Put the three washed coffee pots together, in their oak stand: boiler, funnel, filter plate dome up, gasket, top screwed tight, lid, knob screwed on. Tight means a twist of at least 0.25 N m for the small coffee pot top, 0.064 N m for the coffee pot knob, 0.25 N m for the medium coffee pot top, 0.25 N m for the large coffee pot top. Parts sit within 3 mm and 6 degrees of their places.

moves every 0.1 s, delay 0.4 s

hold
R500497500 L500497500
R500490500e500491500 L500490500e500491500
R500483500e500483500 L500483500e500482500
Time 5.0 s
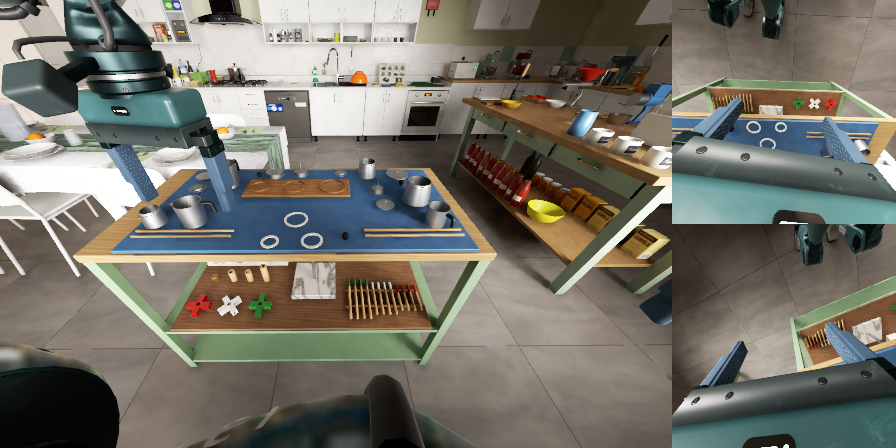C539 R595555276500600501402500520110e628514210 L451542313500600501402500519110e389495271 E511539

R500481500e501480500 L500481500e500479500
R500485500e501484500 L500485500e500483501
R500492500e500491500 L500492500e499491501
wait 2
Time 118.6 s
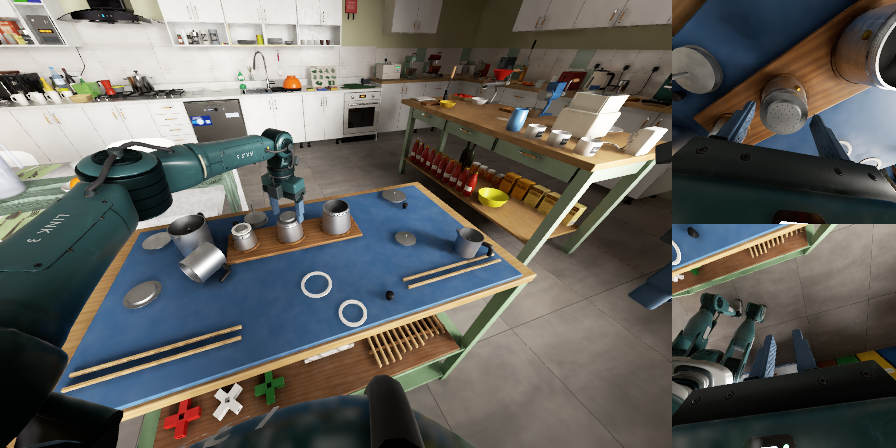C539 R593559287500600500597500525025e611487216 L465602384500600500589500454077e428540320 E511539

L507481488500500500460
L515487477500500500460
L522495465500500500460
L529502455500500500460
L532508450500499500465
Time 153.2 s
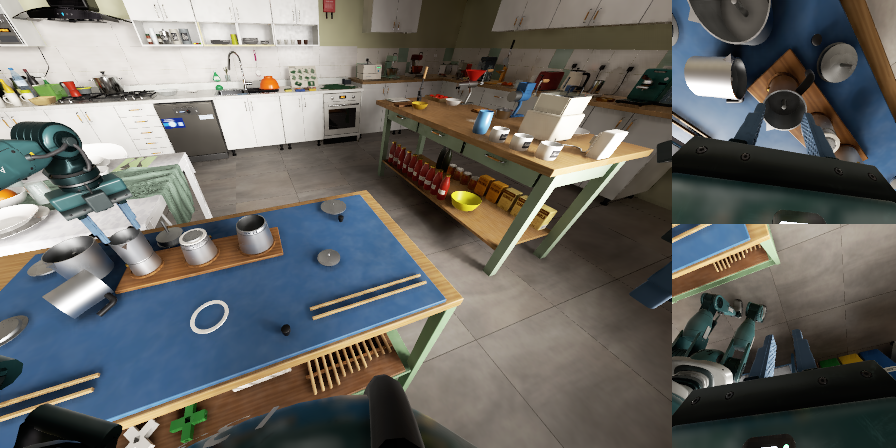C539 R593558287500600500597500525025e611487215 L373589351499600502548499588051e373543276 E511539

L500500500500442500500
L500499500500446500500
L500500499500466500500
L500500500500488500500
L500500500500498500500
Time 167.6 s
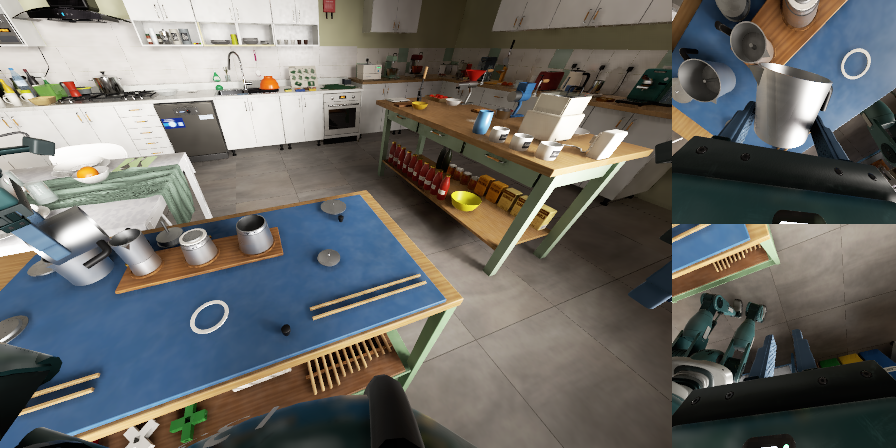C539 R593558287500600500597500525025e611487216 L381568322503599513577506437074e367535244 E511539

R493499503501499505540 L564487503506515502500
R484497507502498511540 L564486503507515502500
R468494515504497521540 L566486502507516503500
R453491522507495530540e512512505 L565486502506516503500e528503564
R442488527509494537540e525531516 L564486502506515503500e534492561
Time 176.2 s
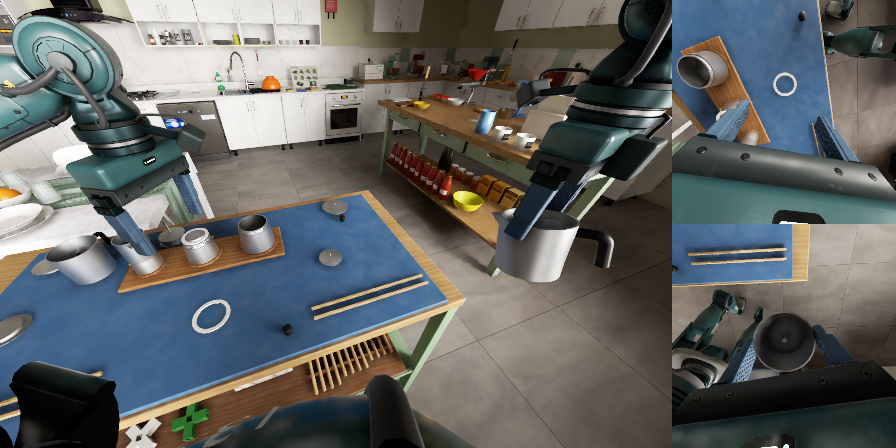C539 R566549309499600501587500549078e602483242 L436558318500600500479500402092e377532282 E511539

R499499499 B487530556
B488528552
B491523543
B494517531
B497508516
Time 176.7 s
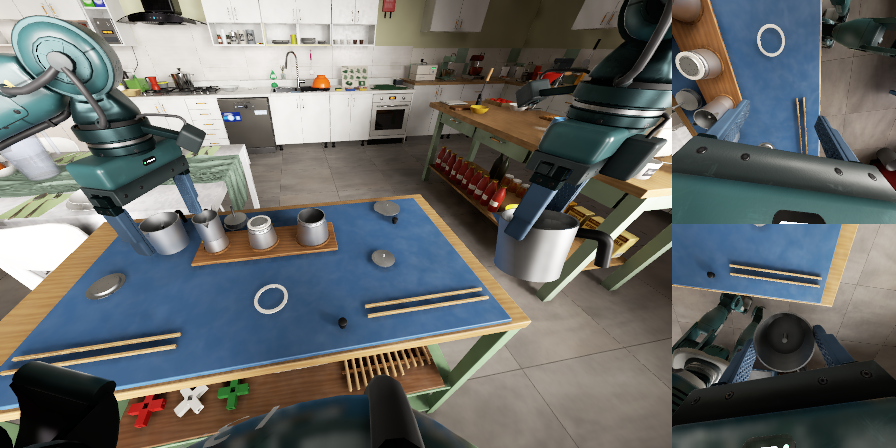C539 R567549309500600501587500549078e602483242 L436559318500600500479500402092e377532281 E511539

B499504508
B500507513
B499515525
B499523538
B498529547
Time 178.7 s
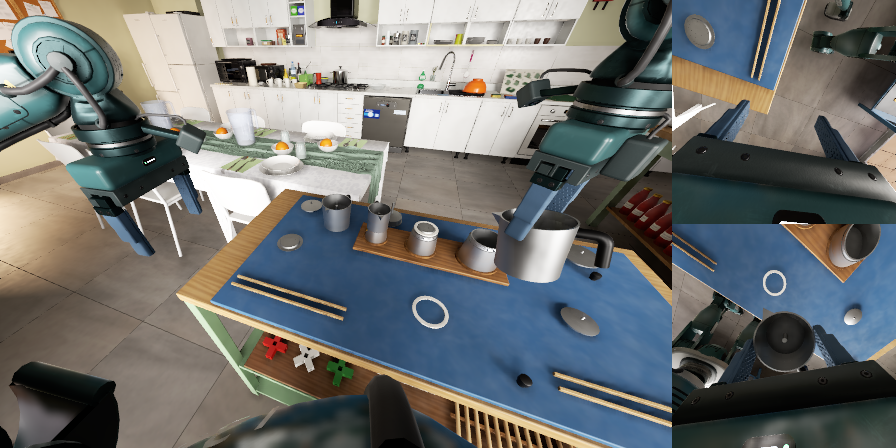C539 R566549309499600501587500549078e602483242 L436559318500600500479500402092e376532281 E511539

B506526547
B505520536
B503512522
B502505510
B504505513
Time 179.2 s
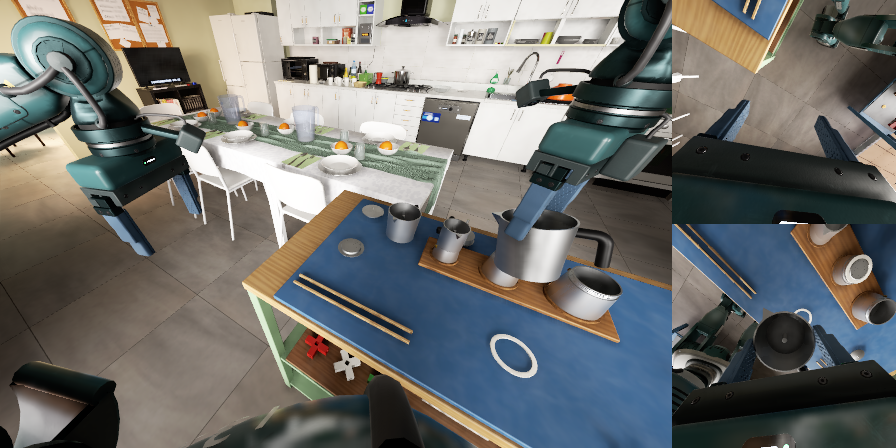C539 R567549309500600500587500549078e602483242 L436559318501600500479500402092e377532281 E511539

B509512528
B514522546
B518529558
B520532565
B520531564
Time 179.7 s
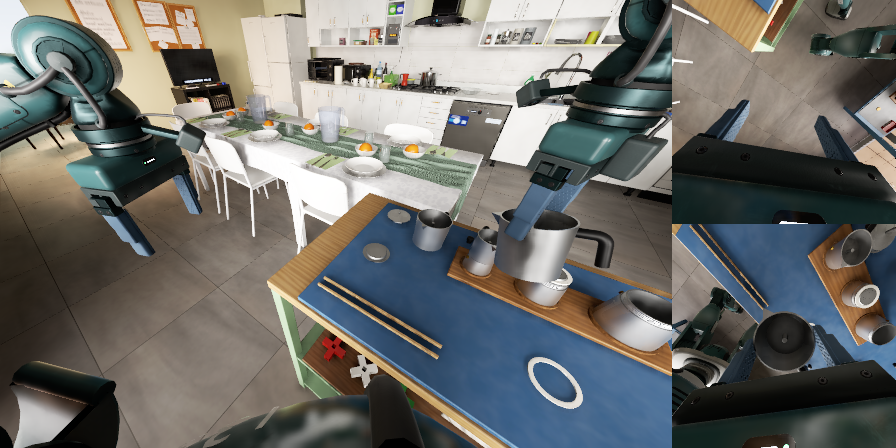C539 R566549309499600501587500549078e601483243 L436558318500600500479500402092e376532282 E511539

B518528558
B514522546
B509514530
B504506513
B502502505
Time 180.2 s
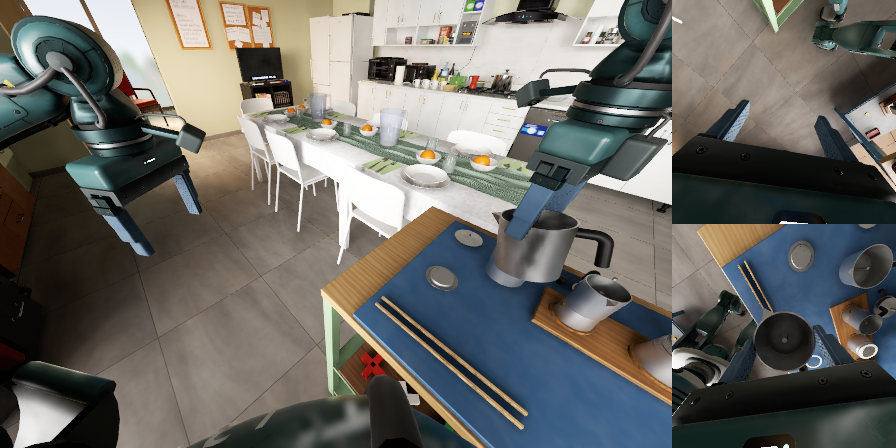C539 R566549309500600501587500549078e604483239 L436559318500600500479500402092e379532282 E511539

B502502506
B505503511
B506505513
B506505512
B504504509
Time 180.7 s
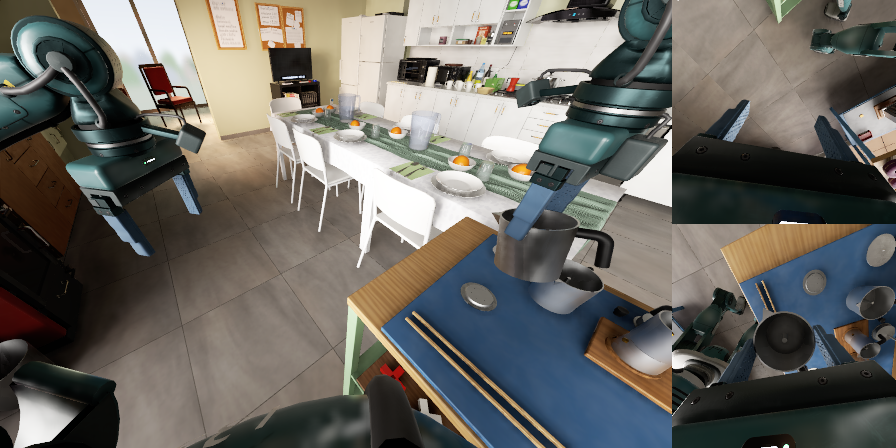C539 R566549309499600501587500549078e602483242 L436559318500600500479500402092e377532281 E511539

B502502505
hold
hold
hold
hold
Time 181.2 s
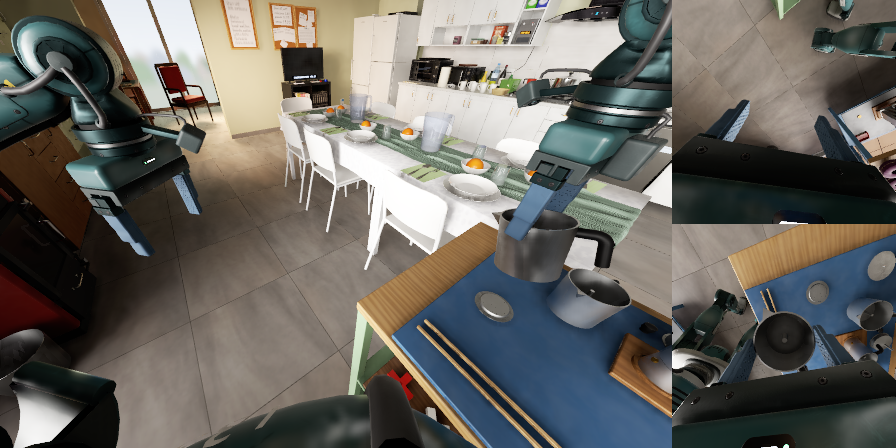C539 R567549309500600501587500549078e602483242 L436559318500600500479500402092e377532281 E511539

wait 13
R507500497500498500500e510507498
R516501493500494500500e522517495
R532505487500489500500e533526486
R546509483500485500500e537531476
R555511478500482500500
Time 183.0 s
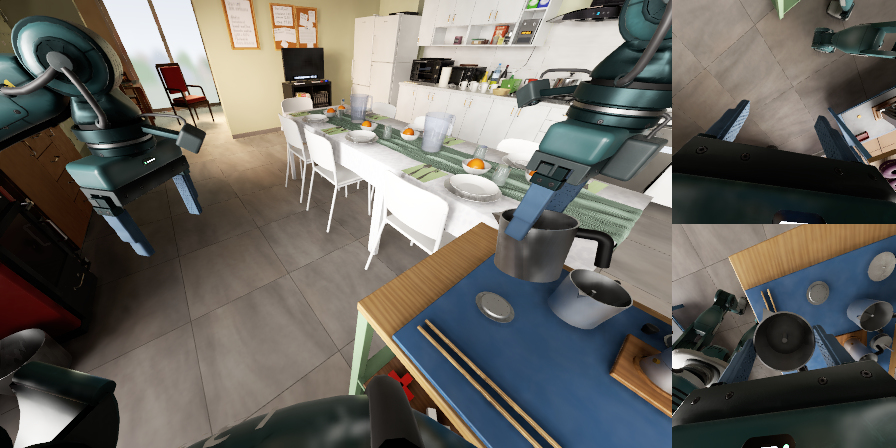C539 R568549309500600501587500550078e604484242 L436559318500600500479500402092e377532281 E511539

R559512476500481500500
R561513476500480500500
R562513476500479499500
R562513476500479499500
R563513476500479499500e518557475
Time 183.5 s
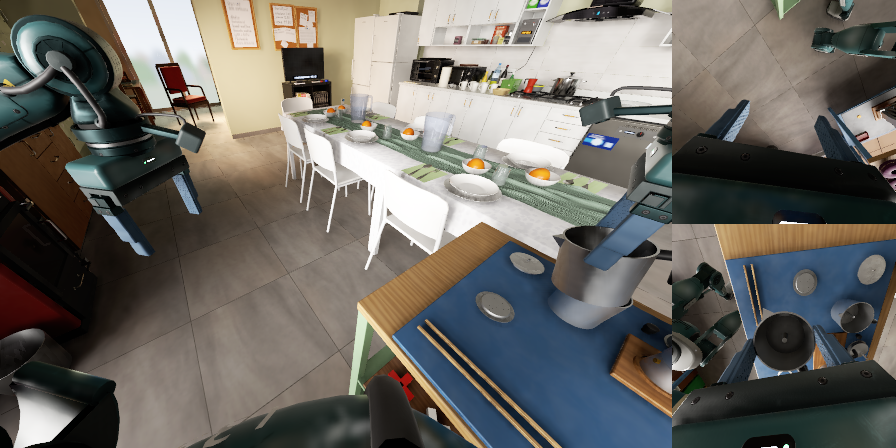C539 R588553300499600501573500569078e618497233 L436559318500600500479500402092e377532281 E511539

R562513477499479499500e513557482
R559512478499481499500
R542508484499487499500
R524504490500492499500
R514501495500495499500
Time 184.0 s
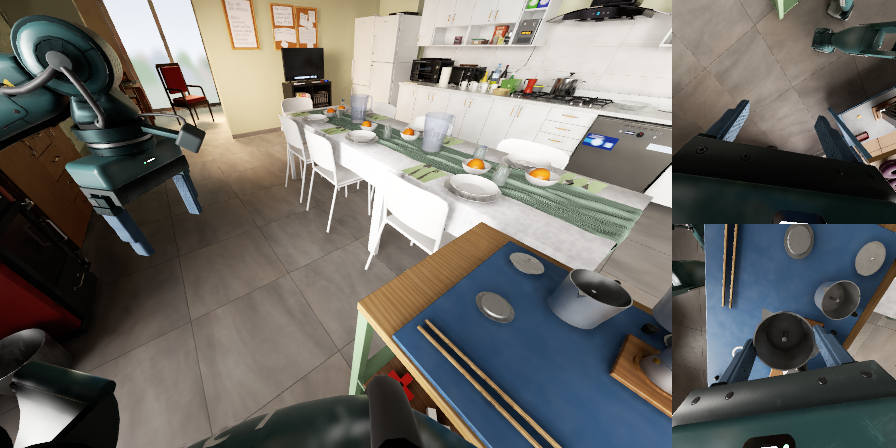C539 R625561286499600501538499592078e633530214 L436559318500600500479500402092e377532281 E511539

R512501495500496499500
R512502495500496499500
R512502496500496500500
R513502496500496500500
R513502495500496500500e500503497 Le500500499
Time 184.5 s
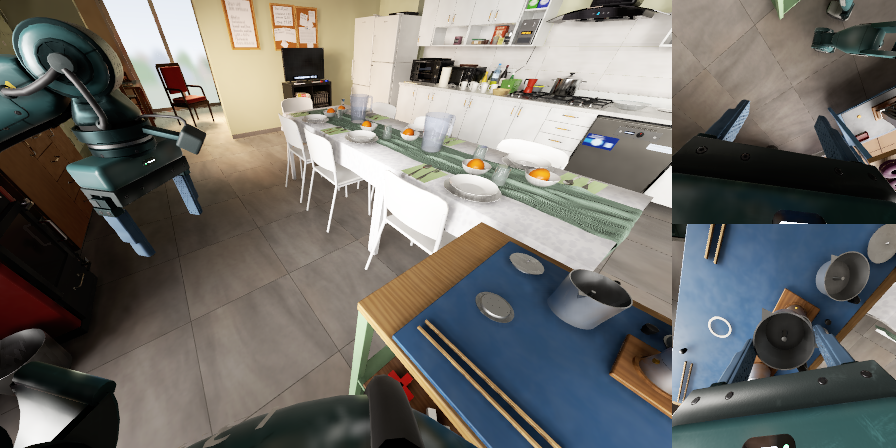C539 R639564280500600500523500597078e633540211 L436559318500600500479500402092e377532281 E511539

R513502494500496500500e499503497
R517503493500495499500e499501496 Le500500499
R534505487500489499500e499505495
R551511480500483500500e500506494
R559516477500481500500e499505495
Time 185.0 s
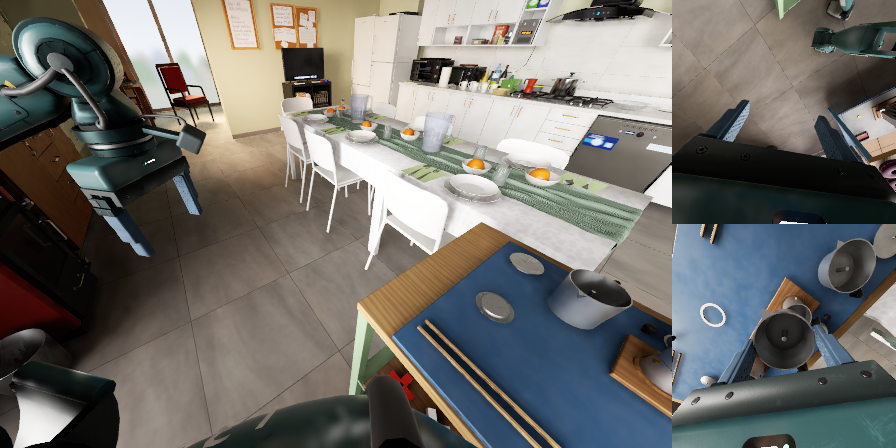C539 R646566277499600500516500599078e633543210 L436559318500600500479500402092e377532281 E511539

R559521477500481499500
R550521481500484499500
R539518486500487499500
R524513491500492499500
R513508495500496499500
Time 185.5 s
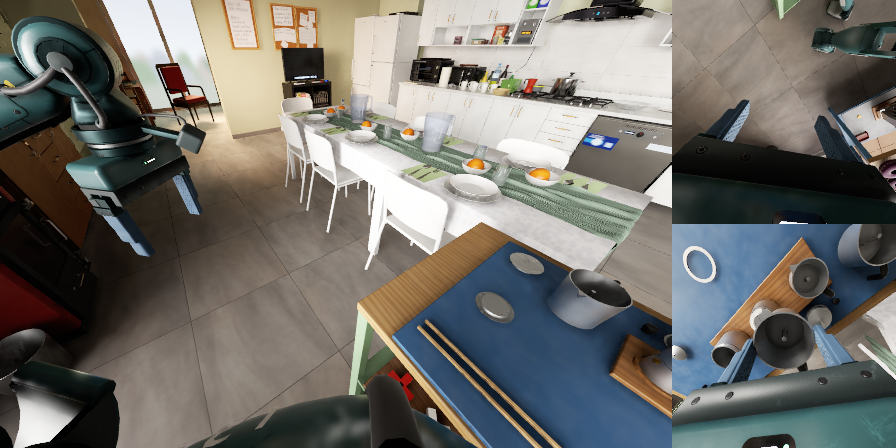C539 R667571268499600500491500600078e633545208 L436559318500600500479500402092e377532281 E511539

R505503499500498499500
hold
hold
R500499500
hold
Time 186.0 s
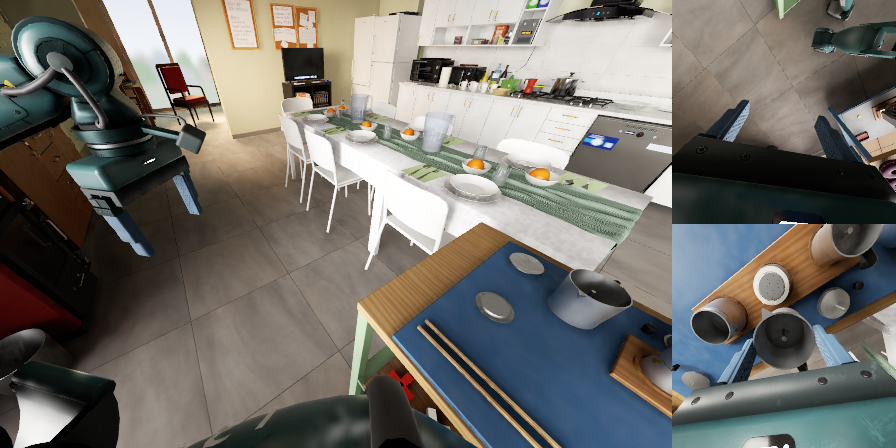C539 R682579262500600500474500597078e633544209 L436559318500600500479500402092e377532281 E511539

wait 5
R491500496500500501500
R481502492500500503500
R471506487499500507500
R466509485498500509500
R472508488498500508500e495512486
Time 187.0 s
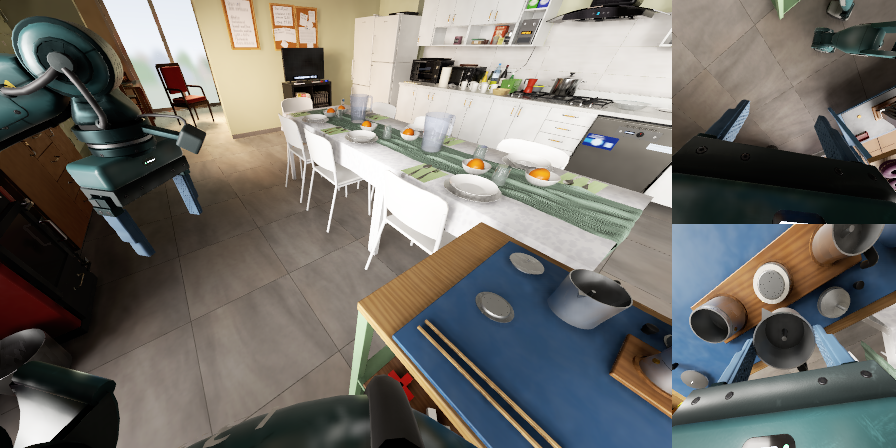C539 R681579261499600500474500597078e633545208 L436559318500600500479500402092e377532281 E511539

R483507493499500507500e498502492
R492507497e499500496
R497509499
R499509500
R500509500
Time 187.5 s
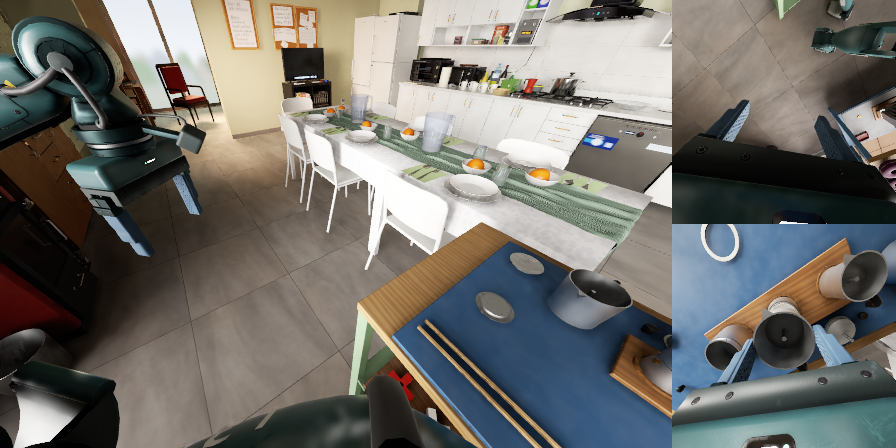C539 R668583256488599498474499597078e631554202 L436559318500600500479500402092e377532281 E511539

R500505501
hold
R500501500
hold
R500501500500500500512
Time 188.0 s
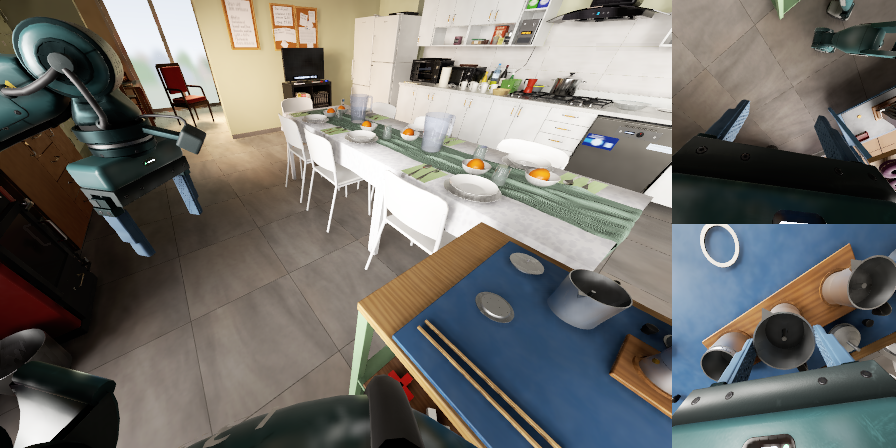C539 R667587256486599498474499597078e630554200 L436559318500600500479500402092e377532281 E511539

hold
hold
hold
hold
R501500500501500496500
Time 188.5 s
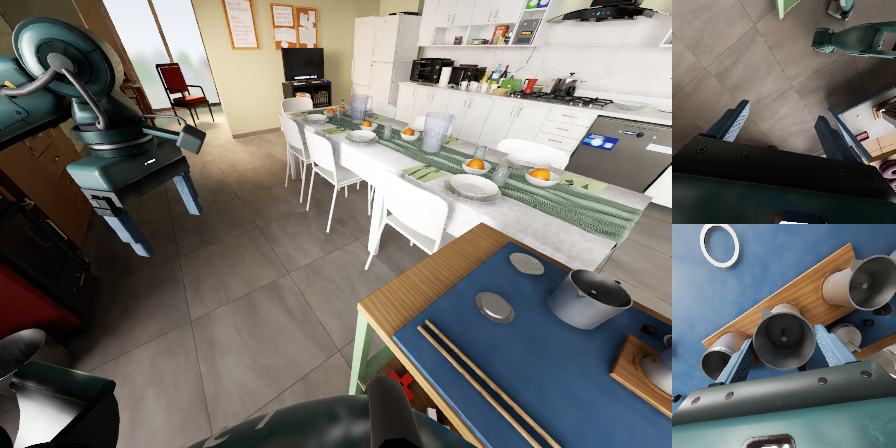C539 R667588256486599497474499597087e630554200 L436559318500600500479500402092e377532281 E511539

R502500500502500491500
R501499500503500490500
R501499500502500492500
R501500500501500495500
hold
hold
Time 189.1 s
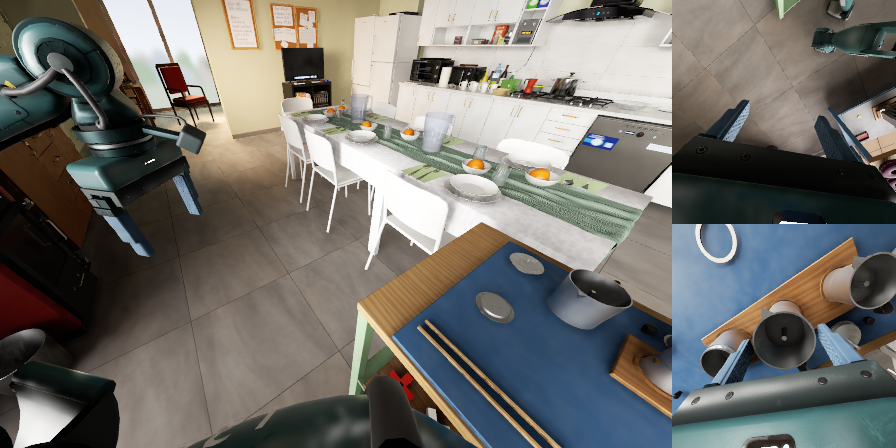C539 R667588256494600499474499597090e629557197 L436559318500600500479500402092e377532281 E511539

R500500500500500501460
R500500500500500500460
R500500500500500500460
R500500500500500500460
R500500500500500500490
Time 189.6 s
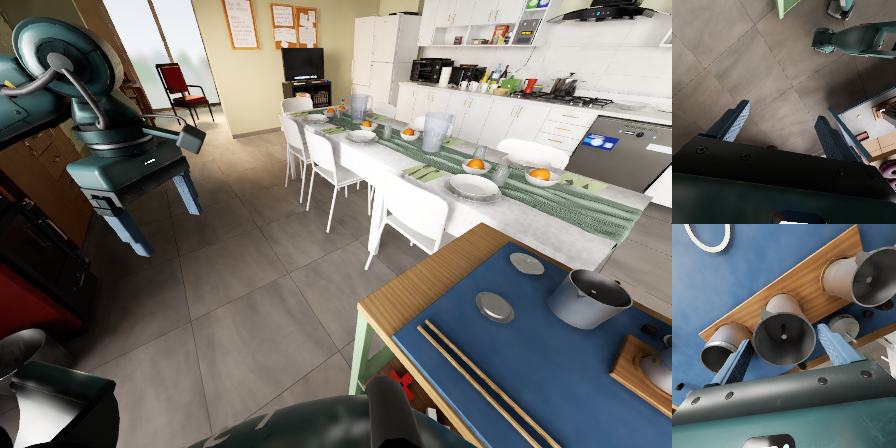C539 R668587256500600501474500596090e628559196 L436559318500600500479500402092e377532281 E511539

R500500500500500500490
R500500500500500500490
hold
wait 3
R500502500500524500500
R500503500500549501500
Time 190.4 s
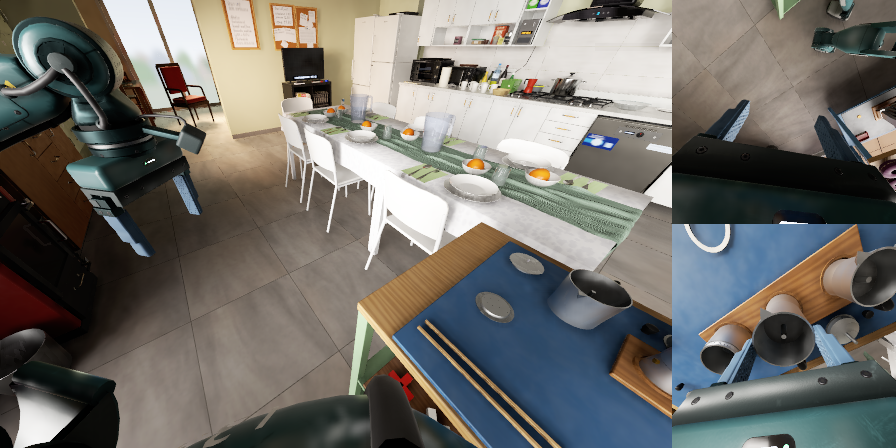C539 R668587256500600500474500596078e628558197 L436559318500600500479500402092e377532281 E511539

R500504500500559501500
R500504500500559501500
R500504500500560500500e499499496
R500504501500560501500e500495496
R500504501500561501500e500497498
R501504501500560501500
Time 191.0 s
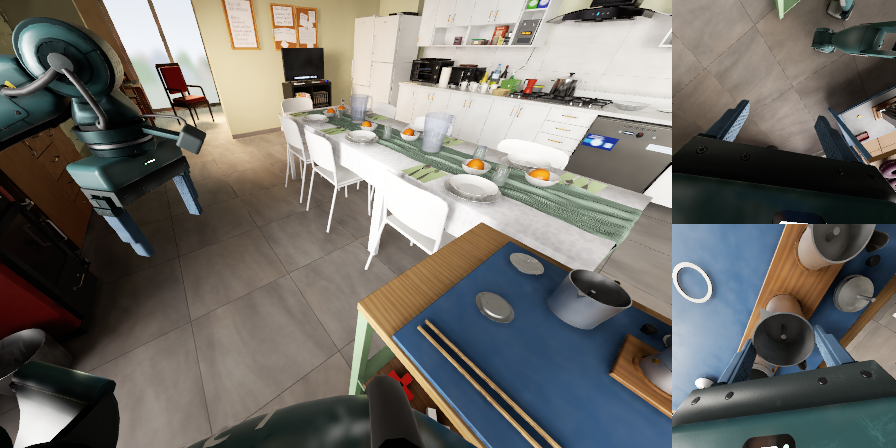C539 R668588256500600500539500592078e628559197 L436559318500600500479500402092e377532281 E511539

R501504500500559501500
R501504500500560501500
R501504500499560501500
R501504500499561501500e500497498
R501504500500560500500e500495496
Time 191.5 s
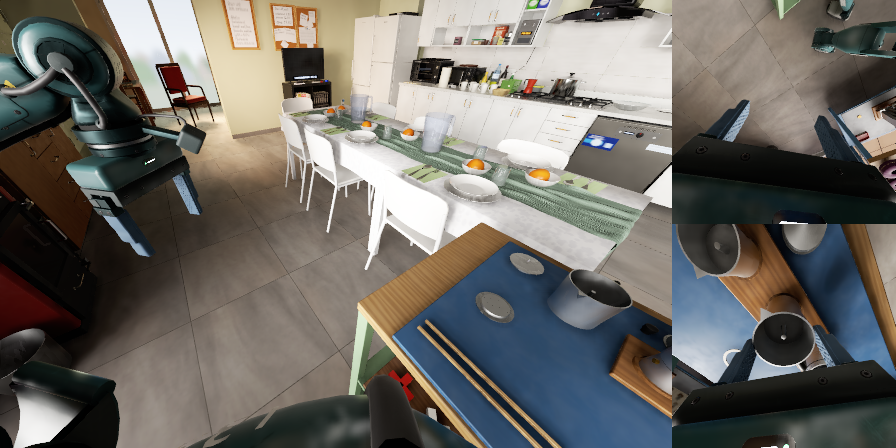C539 R668588256500600501600500508078e628559197 L436559318500600500479500402092e377532281 E511539

R501504500500559500500e500498498
R502504500500560501500
R502504500500561501500
R502504499500560501500
R501504499499559500500e500500500
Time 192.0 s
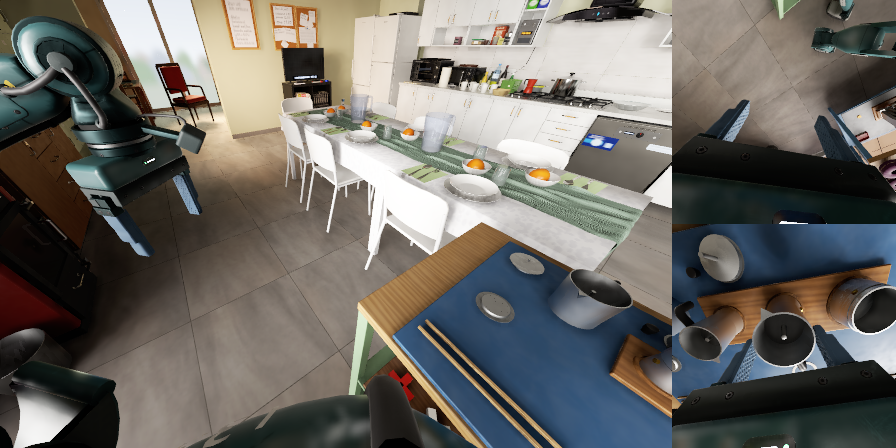C539 R668588256501600500543500410078e629558196 L436559318500600500479500402092e377532281 E511539

R501503499499560501500e500496498
R501503499499560501500
R501503499500560501500
R500504499500560501500e499503499
R500503499499560501500e499502499
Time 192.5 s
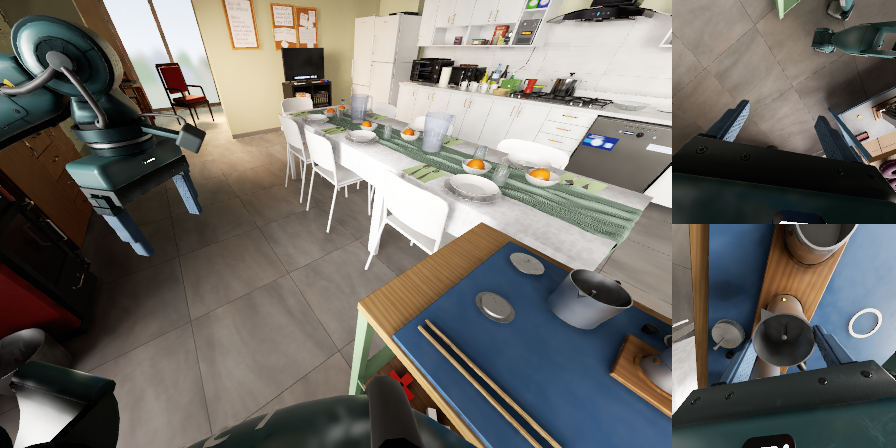C539 R668588256501600500449500414078e628559197 L436559318500600500479500402092e377532281 E511539

R500503499499556501500
R500503499499536501500
R500503499500514501500
R500503499500503501500
hold
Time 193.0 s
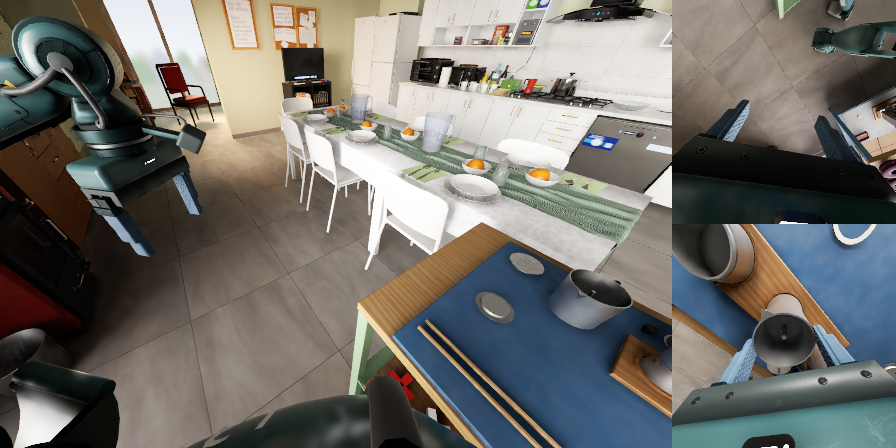C539 R668588256501600500401501515078e628560197 L436559318500600500479500402092e377532281 E511539

hold
R500500500500500500500
hold
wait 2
R501500500500500500512
hold
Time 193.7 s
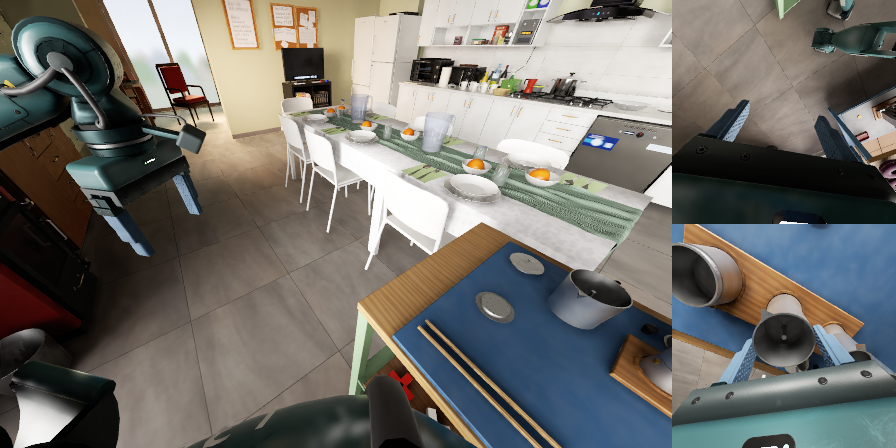C539 R668588256501600500404501527078e628560197 L436559318500600500479500402092e377532281 E511539

hold
hold
hold
R499496499500500501500
R500491499
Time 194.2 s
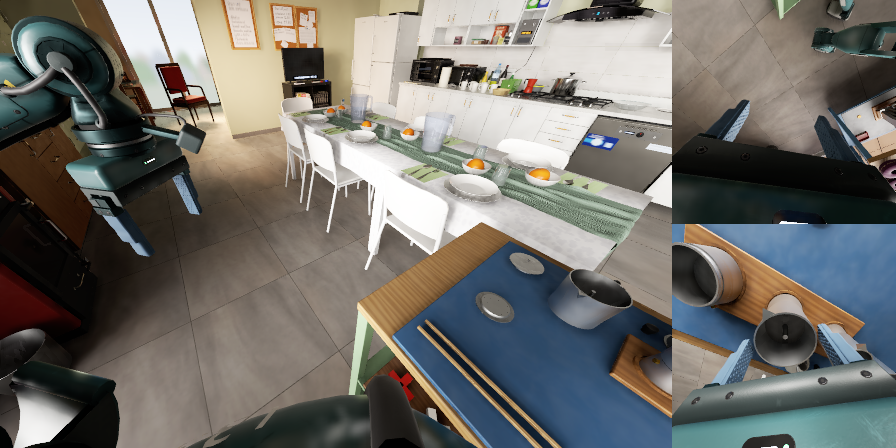C539 R668588256501600500404501527090e628560197 L436559318500600500479500402092e377532281 E511539

R501488499
R500489500500498500476
R500493500500480500500
R500497500500457500500
R500500499500443500500
R500500500500440500500
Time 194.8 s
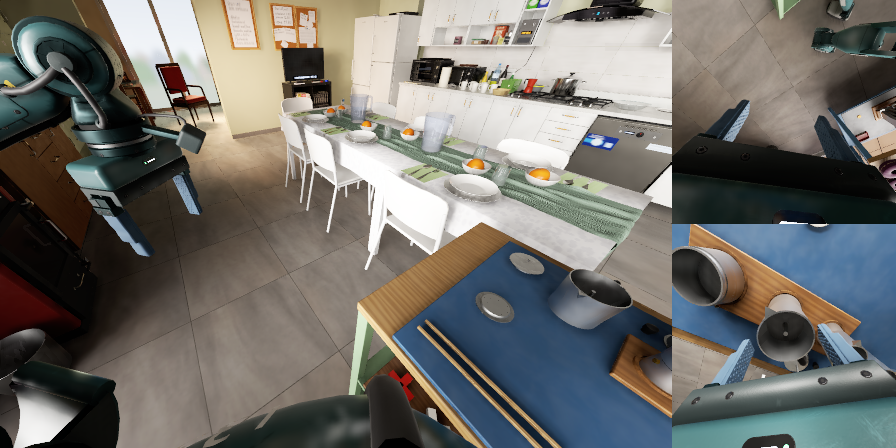C539 R668584256500600500403500526086e629559198 L436559318500600500479500402092e377532281 E511539

R500500500500439500500
R500500500500439499500
R500501500500439499500e500496497
R500501500499439499500
R500500500499439500500
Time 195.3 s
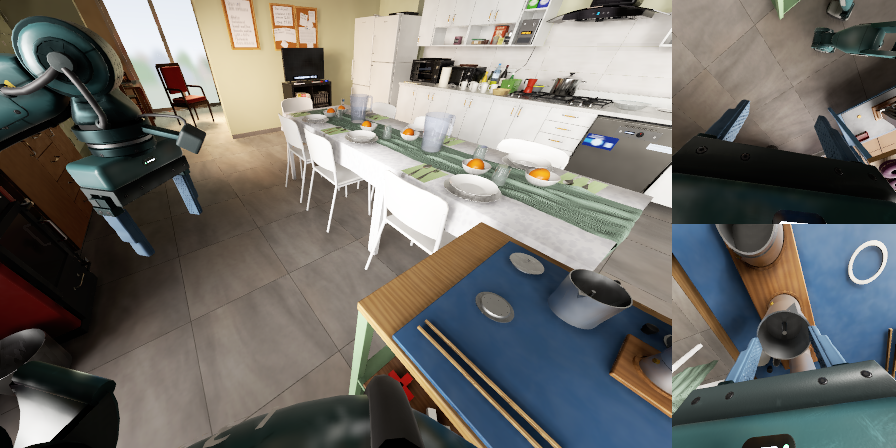C539 R668583256500600499423499436066e629558198 L436559318500600500479500402092e377532281 E511539

R501500500500439500500
R501500500500440500500
R500500500500439500500
R500500500500439500500e499497496
R500500500500440500500
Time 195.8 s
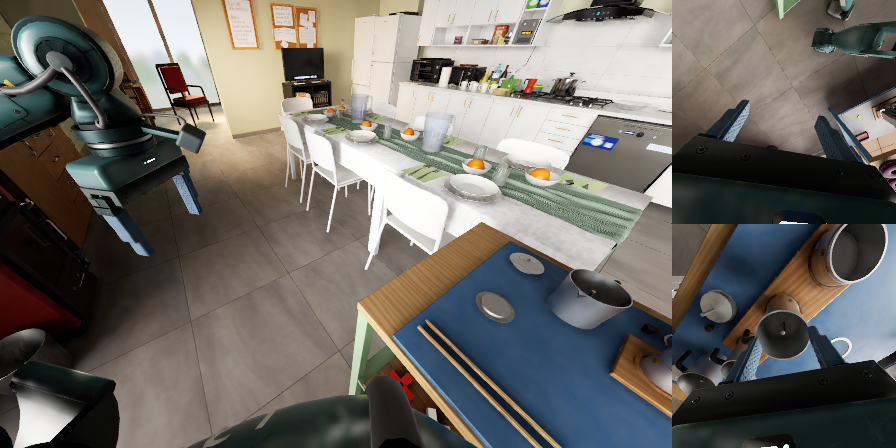C539 R668583256501600499524499403066e629556197 L436559318500600500479500402092e377532281 E511539

R500500500500439499500
R500499500500439500500
R500500500500440500500
R500500500500439500500
R500500500500439500500
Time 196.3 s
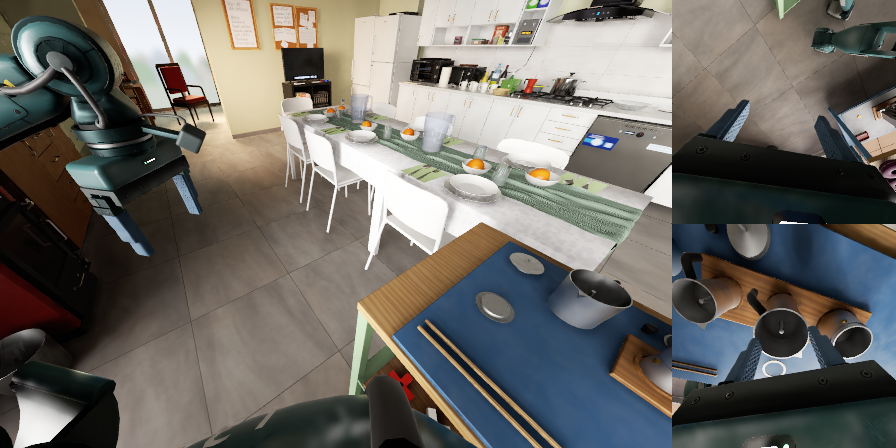C539 R668583256502600500595498468066e629555197 L436559318500600500479500402092e377532281 E511539

R500500500500440500500e500496498
R500500500500439500500
R500500500499439499500
R500500500500439499500
R499500500500440500500
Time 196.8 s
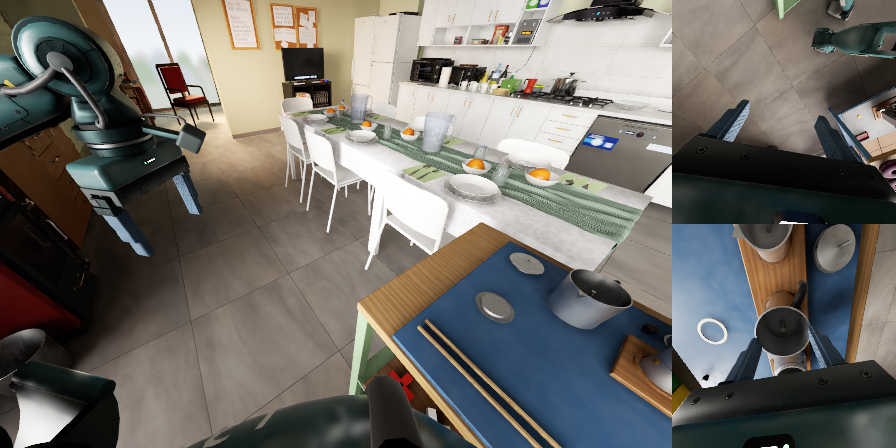C539 R668583256501600501562499578066e629555196 L436559318500600500479500402092e377532281 E511539

R500500500500440500500
R500500500499441500500
R500500500499459500500e500496499
R500500500500482500500
R500500500
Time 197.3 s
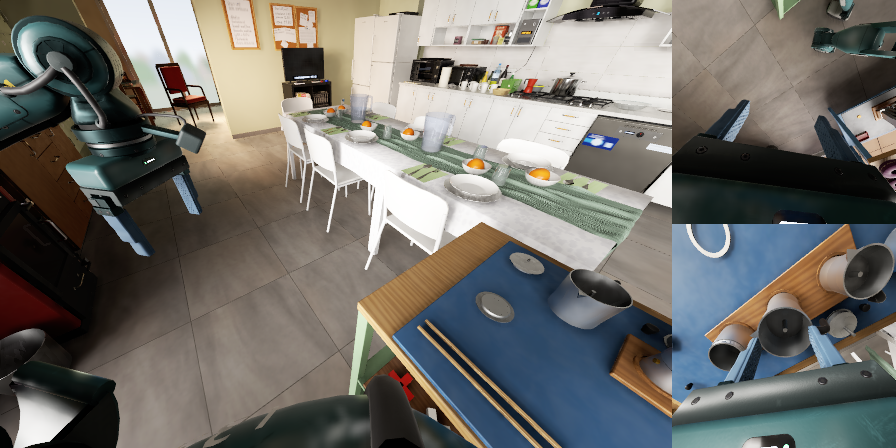C539 R668583256500600501468499595066e629555196 L436559318500600500479500402092e377532281 E511539

hold
hold
R500505501
R499511502500502500500
R499512501500516500500
R499511500500535501500
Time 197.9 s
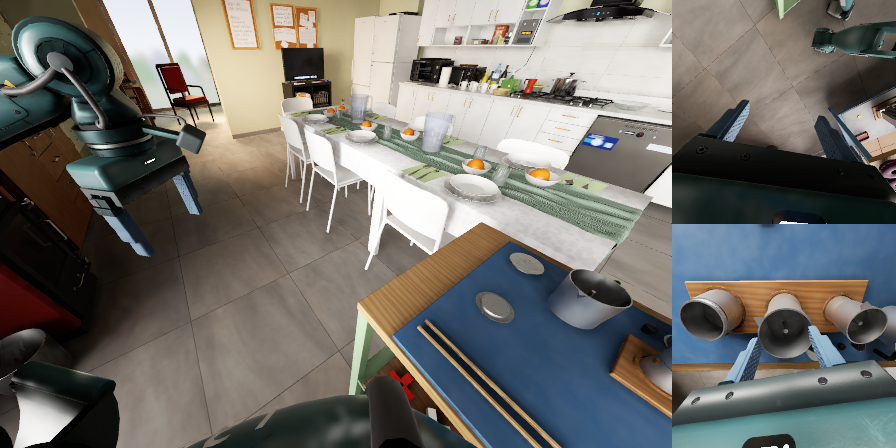C539 R668583256500600501428499569066e629554196 L436559318500600500479500402092e377532281 E511539

R499510500500546502500
R500508500500550502500
R500508500500550502500
R500507500501549502500
R500507501501549501500
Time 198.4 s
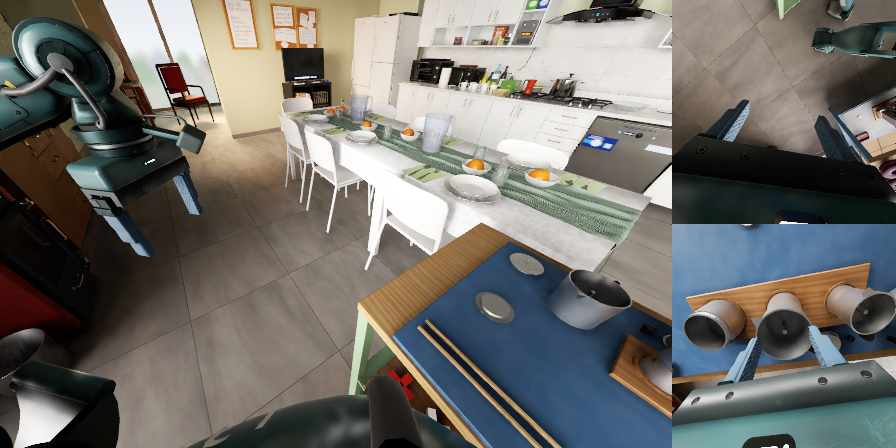C539 R668585256501600500446501584067e629554196 L436559318501600500479500402092e377532281 E511539

R500507501500550501500
R500506501500550501500
R501507500500549501500
R501507500500550501500
R501507500500550501500
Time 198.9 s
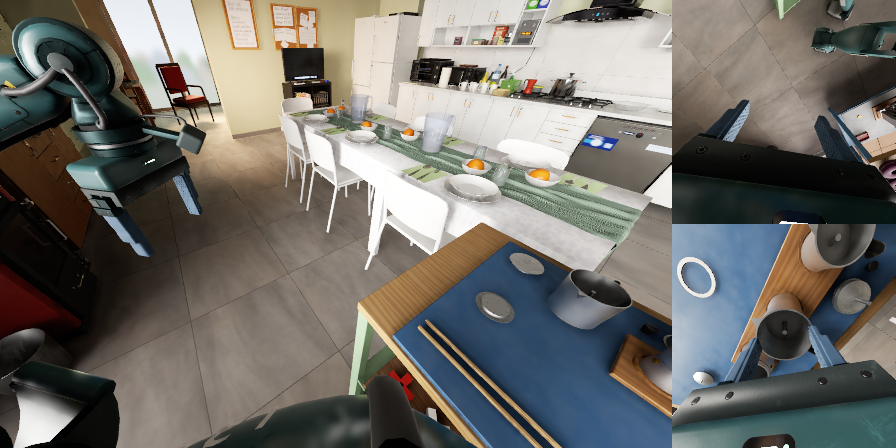C539 R668585256500600500532500595067e629555197 L436559318500600500479500402092e377532281 E511539

R501507500500550501500
R501507500500550501500
R501507499500550501500
R501508499500549501500
R501508499500550502500
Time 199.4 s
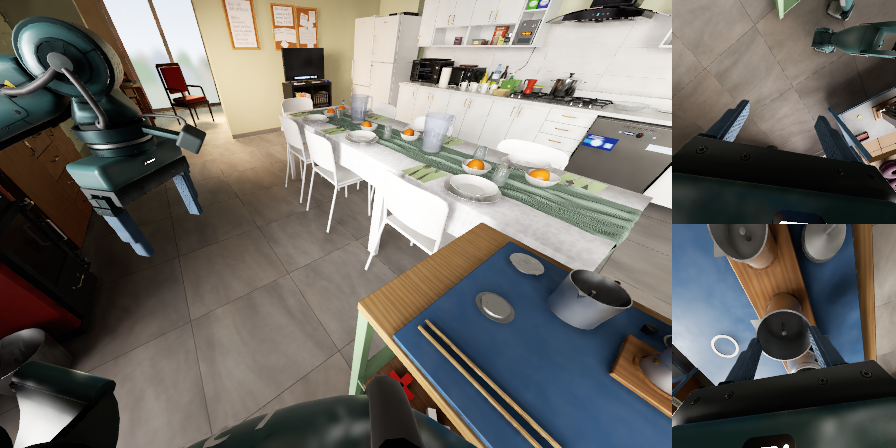C539 R668585256500600500594500534066e629557197 L436559318501600500479500402092e377532281 E511539

R500508499500550502500
R500508499500550502500
R500508499500550502500
R500507499500550502500
R500508499500550502500
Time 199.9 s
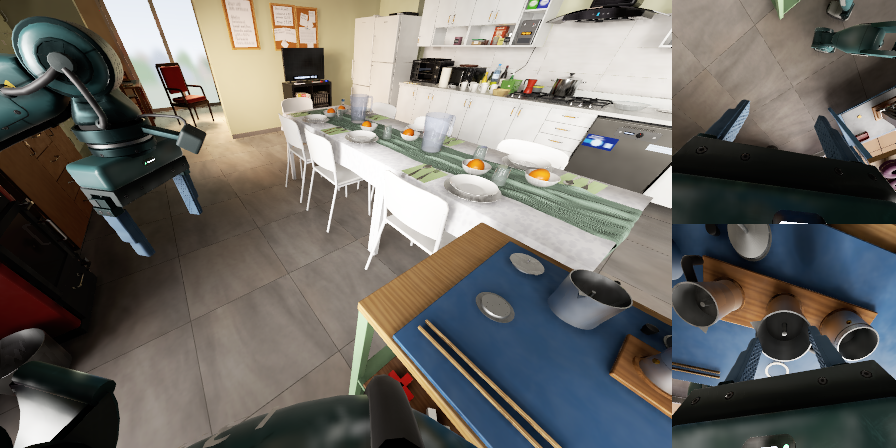C539 R668585257500600501580500440066e629559198 L436559318501600500479500402092e377532281 E511539

R500508499501550502500
R499507500501550502500
R500508500501549502500
R500508500501550501500
R500507500501550501500
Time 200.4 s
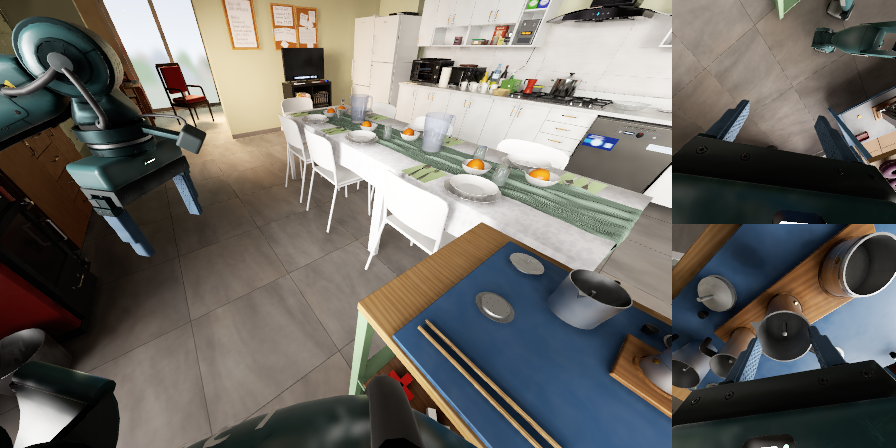C539 R668585256501600500512500401066e629560199 L436559318500600500479500402092e377532281 E511539

R500508500501550501500
R500507501500550501500
R500507501500550501500
R500507500501550501500
R500507500501549501500
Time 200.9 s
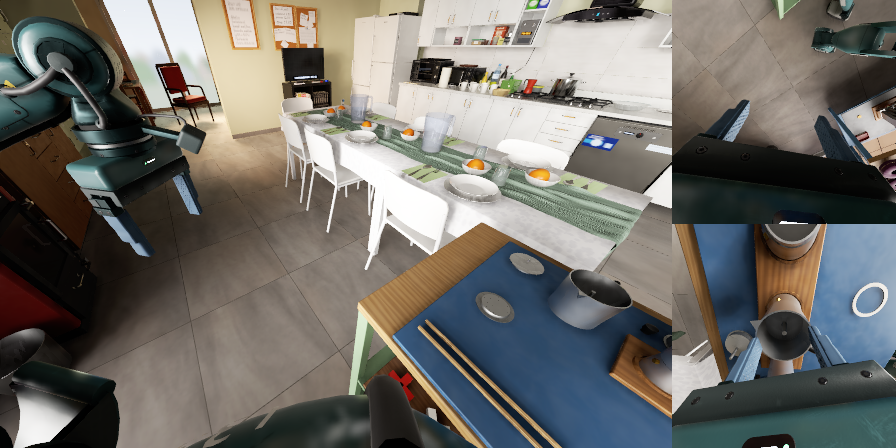C539 R668585256500600500429500429066e629562200 L436559318500600500479500402092e377532281 E511539

R501507501500537501500
R501507501500518501500
hold
hold
R501503500e500495495
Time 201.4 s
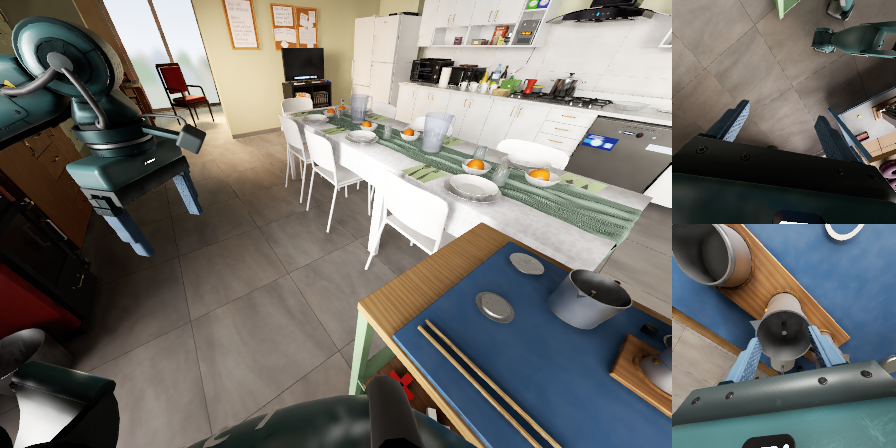C539 R668585256500600501401500511066e629564200 L436559318500600500479500402092e377532281 E511539

R501500500e501492495
R501497501e501493497
R500495501501497500500e501495499
R500496500500479500500e501491497
R500499499500458500500e500492495
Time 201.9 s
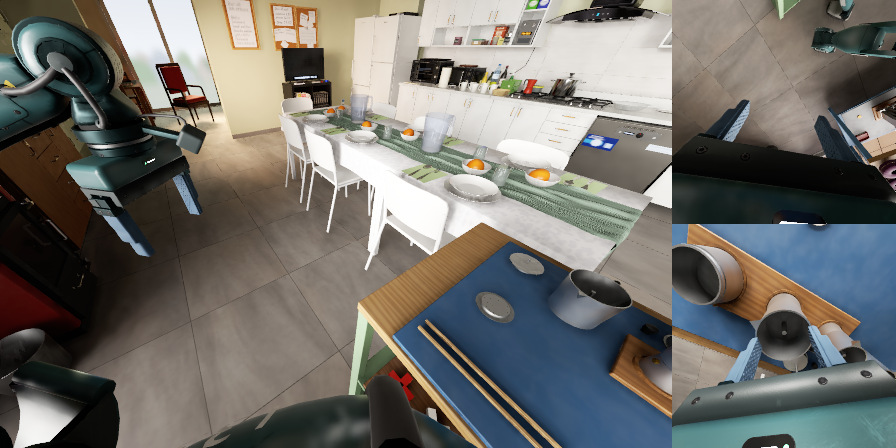C539 R668585256500600500404500526066e629562200 L436559318500600500479500402092e377532281 E511539

R500500499500448500500
R500500500500447500500
R500500500500446499500
R500501500500447499500
R500500500500446500500
